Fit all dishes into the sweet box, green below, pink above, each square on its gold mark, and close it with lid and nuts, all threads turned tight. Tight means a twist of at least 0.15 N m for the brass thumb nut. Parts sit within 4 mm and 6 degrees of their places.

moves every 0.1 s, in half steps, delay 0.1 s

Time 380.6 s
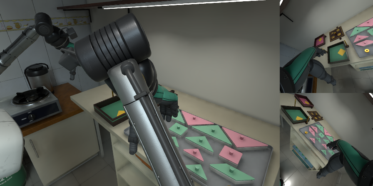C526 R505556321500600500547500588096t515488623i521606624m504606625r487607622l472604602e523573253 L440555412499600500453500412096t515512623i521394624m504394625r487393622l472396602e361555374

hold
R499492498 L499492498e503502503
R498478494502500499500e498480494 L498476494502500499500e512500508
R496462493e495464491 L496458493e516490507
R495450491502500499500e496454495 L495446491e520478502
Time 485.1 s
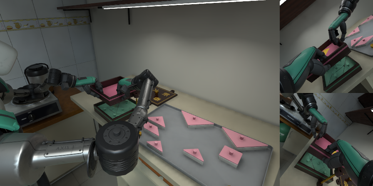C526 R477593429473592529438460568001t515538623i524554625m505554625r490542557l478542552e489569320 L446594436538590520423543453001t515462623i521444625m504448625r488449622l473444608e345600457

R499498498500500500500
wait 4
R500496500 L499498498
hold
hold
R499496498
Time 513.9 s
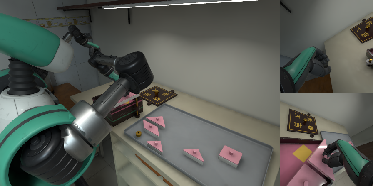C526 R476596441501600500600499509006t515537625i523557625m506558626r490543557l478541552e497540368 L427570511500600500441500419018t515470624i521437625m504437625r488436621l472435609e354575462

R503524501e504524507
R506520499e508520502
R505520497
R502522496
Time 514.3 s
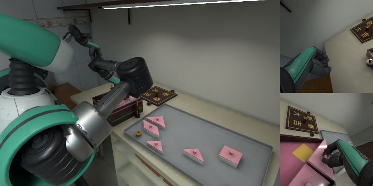C526 R476601442503600499600497509006t515537625i523557625m506558626r490543557l478541552e498545370 L427570511500600500441500419018t515470624i521437625m504437625r488436621l472435609e354575462

R498522497e505522504
R495520496e506526503
R494518494e505524504
R497512495
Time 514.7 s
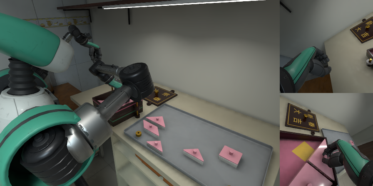C526 R476606441503600499600497509006t515537625i523557625m506558625r490543557l478541552e499550370 L427570511500600500441500419018t515470624i521437625m504437625r488436621l472435609e354575462

hold
hold
hold
R499498498
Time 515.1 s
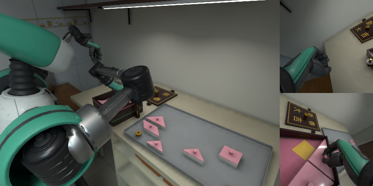C526 R476607440503600499600497509006t515537625i523557625m506558625r490543557l478541552e499551370 L427570511500600500441500419018t515470624i521437625m504437625r488436621l472435609e354575462

hold
hold
R499502498498500501500
R499506498498500504500t500506498i500498499
R499506498t500502500i500499500m500499500
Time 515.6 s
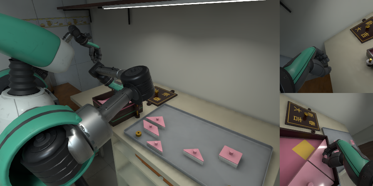C526 R476608440502600498600498509006t515537625i524557625m506558625r490543557l478541552e499551370 L427570511500600500441500419018t515470624i521437625m504437625r488436621l472435609e354575462

Rt500499500i500501500m500501500
Rt500498500m500501500
Rt500497500i500502500m500502500
Rt500496500i500502500m500502500
Rt500492500i500505500m500505500r500499501l500499501
Rt500492500m500503500r500498504l501498503
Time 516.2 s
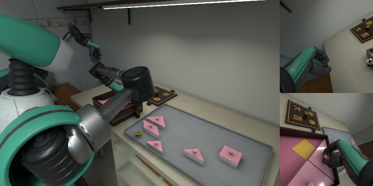C526 R476608440501600498600499509011t515535624i524560625m506561626r490543557l478541552e500552370 L427570511500600500441500419018t515470624i521437625m504437625r488436621l472435609e354575462

Rt500493500i500502500r500500504l500499502
Rt500495500r500500504l501498503
R499498498r500501503l501498503
R501488497r500500502
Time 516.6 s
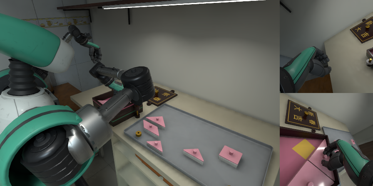C526 R476608440501600498600499509019t515529624i524563625m506563626r490542561l478540555e500552370 L427570511500600500441500419018t515470624i521437625m504437625r488436621l472435609e354575462

R504472495500502500500t500500501r500500502
R519448485500506500500t500502500l500500501e510462481
R537428467500510500500t500501500i500503500m500503499e515426461 Le500498500
R562428443500514500500r500499501l500501501e521402437
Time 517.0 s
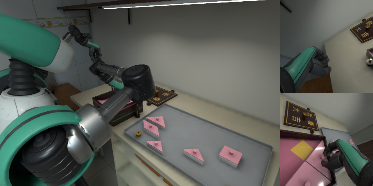C526 R477603439501600498600499507021t515528625i524563625m506563626r490542564l479538557e500548369 L427570511500600500441500419018t515470624i521437625m504437625r488436621l472435609e354575462

R581442425500520500500t500499500e532412419
R595464413500524500500r500499501l500501501e545442409
R601484407500526500500r500499501e553470404
R603496403498526501500e555490403
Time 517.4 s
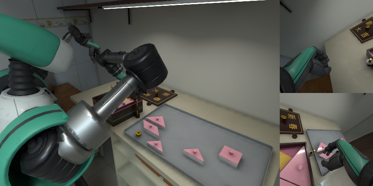C526 R492591424501600499600499494024t515528624i524566625m506566625r490541565l478539559e507531352 L427570511500600500441500419018t515470624i521437625m504437625r488436621l472435609e354575462

R604500405498526501500l501500501e552502403
R604504405500526500500e548514403
R602510404500526500500e540516401
R602524404500526500500
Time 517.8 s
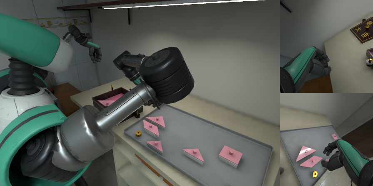C526 R516591401500600499596500474024t515527624i524566625m506566625r490540566l479539560e519532326 L427570511500600500441500419018t515470624i521437625m504437625r488436621l472435609e354575462

R604540405499526498500
R604558405499526498500
R601570407500526500500e517546414
R591570415500522500500e510544429
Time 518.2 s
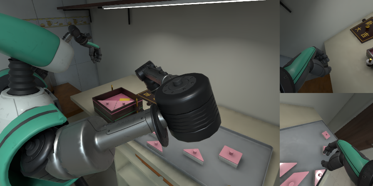C526 R534598384500600500591500458024t515527624i524566625m506566625r490540566l479539560e524539311 L427570511500600500441500419018t515470624i521437625m504437625r488436621l472435609e354575462

R578560427499518498500e505536444
R555542447499514498500
R533526469499510498500
R515512487
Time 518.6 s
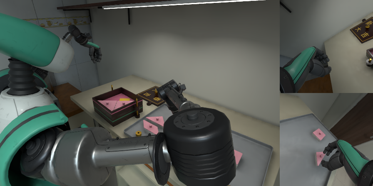C526 R550611368499600500584501446024t515527624i524566625m506566625r490540566l479539560e525546298 L427570511500600500441500419018t515470624i521437625m504437625r488436621l472435609e354575462

R506504494
hold
hold
hold
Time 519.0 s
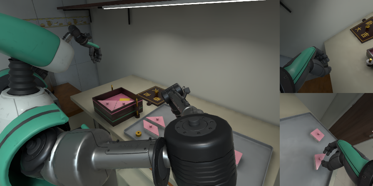C526 R552612366500600500583500444024t515527624i524566625m506566625r490540566l479539560e525547297 L427570511500600500441500419018t515470624i521437625m504437625r488436621l472435609e354575462

R501506502
R501514502
R501526502
R500532500502500499500t500503500i500498500m500498500
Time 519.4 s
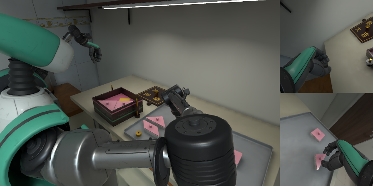C526 R552614366500600500583500444024t515527624i524566625m506566625r490540566l479539560e525548297 L427570511500600500441500419018t515470624i521437625m504437625r488436621l472435609e354575462

R499530498t500505500i500496500m500496500
R499520498t500505500i500496500
R498510501t500505500i500496500m500496500
Rt500504500i500496500m500496500
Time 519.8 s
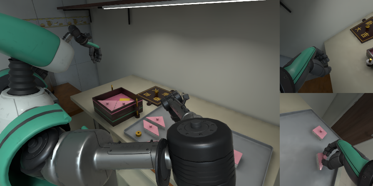C526 R552620366500600500583500444014t515533624i524562625m506562625r490540566l479539560e526550298 L427570511500600500441500419018t515470624i521437625m504437625r488436621l472435609e354575462

Rt500504500i500496500m500496500
Rt500505500i500495500m500496500
Rt500503500i500495500m500496500
Rt500502499i499499500m500499500
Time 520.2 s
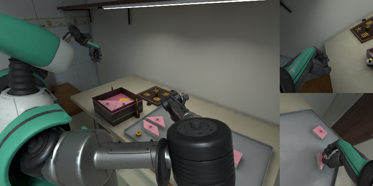C526 R552620366500600500583500444007t515535625i524558626m507558625r490540566l479539560e526550298 L427570511500600500441500419018t515470624i521437625m504437625r488436621l472435609e354575462

Rt500507498i499498499m500498499r500501498l500500498
Rt501509497r500500497
Rt501509497i499496498m500496498r500500497l501500497
Rr500500497
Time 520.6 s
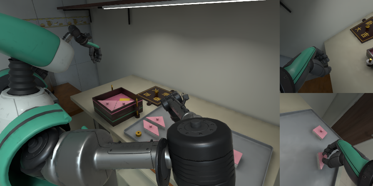C526 R552620366500600500583500444006t515537624i524558626m507558625r490540564l479539558e526550298 L427570511500600500441500419018t515470624i521437625m504437625r488436621l472435609e354575462

Rr500500497l501501497
R500492500r500500497
R500482500
R494468506500492500500r500501498l500501498
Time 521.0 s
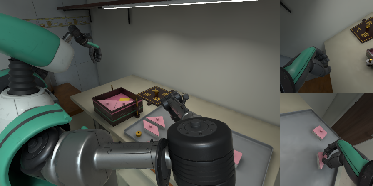C526 R552619366500600500583500444006t515537624i523558625m507558625r490540560l479540555e526550298 L427570511500600500441500419018t515470624i521437625m504437625r488436621l472435609e354575462

R487458517500482500500e495482499
R473450534500466500500e494478501
R458446552500450500500t500507498m499496499r500501498l500501499e494478506
R446444571500434500500e494476510
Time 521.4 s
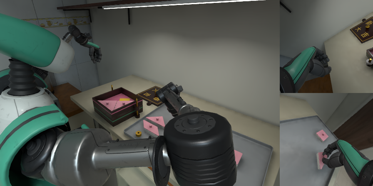C526 R548610372500600500592500460006t515537624i523558625m507558625r490541559l479541553e525547297 L427570511500600500441500419018t515470624i521437625m504437625r488436621l472435609e354575462

R438446580500422500500e494476510
R435446584500416500500e494478510
R435446586501414502500e494478510
R435446586501414502500
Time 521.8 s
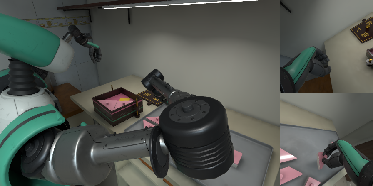C526 R534597391500600499597500523006t515537624i523557625m506557625r490542557l479542552e523540301 L427570511500600500441500419018t515470624i521437625m504437625r488436621l472435609e354575462

R435446586501416502500
R435448586501416502500
R435452586501414502500e498488533
R434464585503414501500e499492542
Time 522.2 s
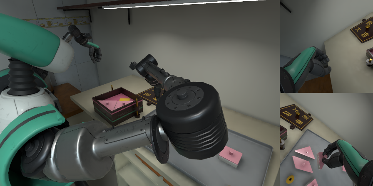C526 R523588407500600499572501570006t515537624i523557625m506557625r490542557l479542552e523538305 L427570511500600500441500419018t515470624i521437625m504437625r488436621l472435609e354575462

R435476586504416502500e501500553
R435488587502416503500
R435496586501414502500
R436500588501414502500
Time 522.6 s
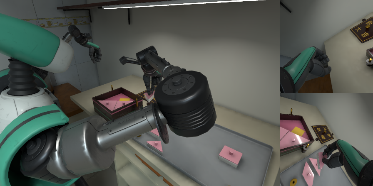C526 R509584425501600498518501598006t515537624i523557625m506557625r490542557l479542552e523538317 L427570511500600500441500419018t515470624i521437625m504437625r488436621l472435609e354575462

R436504588502416503500
R433516587502416503500
R434530585502418503500e466552617
R440548576501426502500e455552609
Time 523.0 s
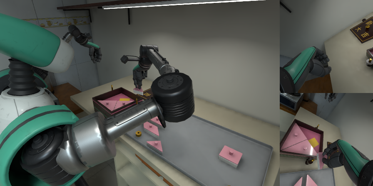C526 R496586444501600499458502591006t515537624i523557625m506557625r490542557l479542552e522546338 L427570511500600500441500419018t515470624i521437625m504437625r488436621l472435609e354575462

R450556566503436501500e449554596
R466548545503454501500e456542572
R478532526503472501500
R490514510502486499500
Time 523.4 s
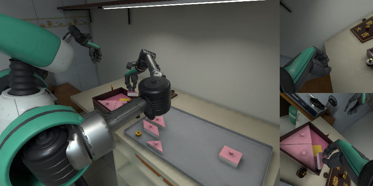C526 R487596456500600499425501566006t515537624i523557625m506557625r490542557l479542552e512556359 L427570511500600500441500419018t515470624i521437625m504437625r488436621l472435609e354575462

hold
hold
hold
hold
R503504498501496502500
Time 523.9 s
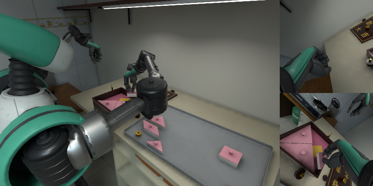C526 R486597457500600500423501563006t515537624i523557625m506557625r490542557l479542552e510558362 L427570511500600500441500419018t515470624i521437625m504437625r488436621l472435609e354575462

R508510498501492502500
R509516499
R505518501
R503520501
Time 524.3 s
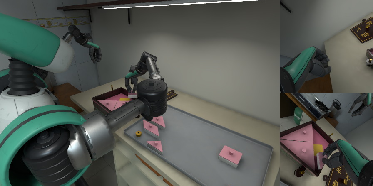C526 R487600457500600500420500561006t515537624i523557625m506557625r490542557l479542552e510559362 L427570511500600500441500419018t515470624i521437625m504437625r488436621l472435609e354575462

R500520500
R502520499
R505518497
R508518493t499507498i500497499m500496497r499501500
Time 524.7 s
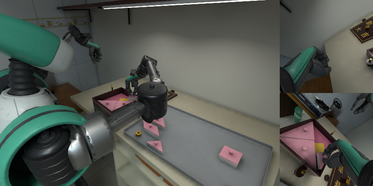C526 R488604457500600500421500561006t515537624i523557625m506557625r490542557l479542552e510562362 L427570511500600500441500419018t515470624i521437625m504437625r488436621l472435609e354575462

R506518494
hold
R500502500
hold
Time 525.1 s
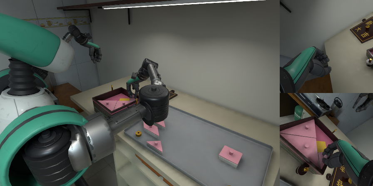C526 R489607456500600500421500561005t515537624i524557625m506557624r490542558l478542552e511563361 L427570511500600500441500419018t515470624i521437625m504437625r488436621l472435609e354575462

hold
hold
R501504497497504499500
R501506497496508500500t500505499i499498500m500497499
R501504497497506499500t500502500i500499500m500499500
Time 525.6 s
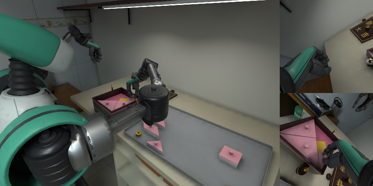C526 R489607456500600499421500562005t514537624i524557625m506557624r490542558l478542552e511563361 L427570511500600500441500419018t515470624i521437625m504437625r488436621l472435609e354575462

Rt500499500i500501500m500501500
R500500500m500501500
Rt500498500i500502500m500502500
Rt500498500i500503500m500502500
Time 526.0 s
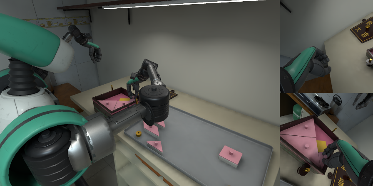C526 R489608456500600498423501564008t514535625i524558625m506559625r490542558l478542552e512563361 L427570511500600500441500419018t515470624i521437625m504437625r488436621l472435609e354575462

Rt500496500i500504500m500504500
Ri500502500m500502500
hold
Ri500501500r500500502l500498502
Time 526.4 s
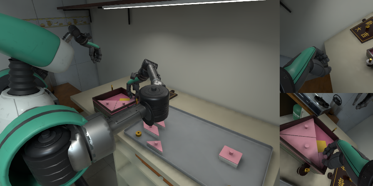C526 R489608456500600498423501564015t514532625i524562625m506562625r490542558l478542552e512563361 L427570511500600500441500419018t515470624i521437625m504437625r488436621l472435609e354575462

R502496499
R502484496t501499500l501499502e502486499
R508468493500502500500m500501500r500500502l501499502
R523450480500510500500l501499503
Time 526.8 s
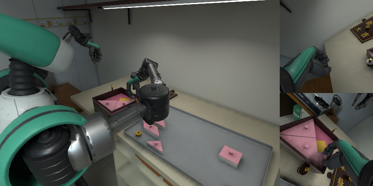C526 R489606456500600498423501564017t515531625i524563625m506562625r490542560l479540554e512562361 L427570511500600500441500419018t515470624i521437625m504437625r488436621l472435609e354575462

R541442463500518500500t500498500i500502500m500503500r500500502
R565456441500526500500t500497500i500503500m500503500r500500502e549474425
R583478424500532500500r500500502l500500502e556482401
R595492413500538500500r500500502e554492390
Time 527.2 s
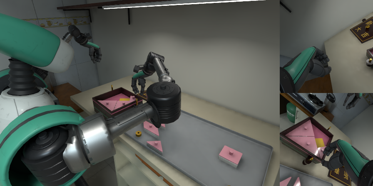C526 R500597446500600498433502574022t515528625i524565625m506565625r490542563l479539557e518557351 L427570511500600500441500419018t515470624i521437625m504437625r488436621l472435609e354575462

R598496411500540500500e544494384
R600500410498540501500r500499501l500500501e533500389
R600500410498538501500r500499501e521498393
R600500410500538500500e513500398
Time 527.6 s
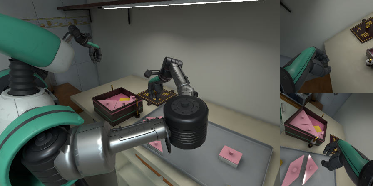C526 R520596427500600499457501590023t515528624i524566625m506566625r490542564l478539559e527556327 L427570511500600500441500419018t515470624i521437625m504437625r488436621l472435609e354575462

R600500410500540500500r500499501e505502400
R600504410500540500500e499508406
R600510410498540501500r500499501e494510418
R600518410498540501500e490512423
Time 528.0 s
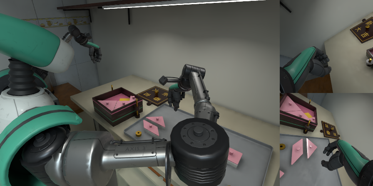C526 R541597407499600500485500599023t515528624i524566625m506566625r490540565l478539559e528557305 L427570511500600500441500419018t515470624i521437625m504437625r488436621l472435609e354575462

R598524411499540498500e486512427
R600536410499540498500
R600534410499540498500
R600540410499540498500
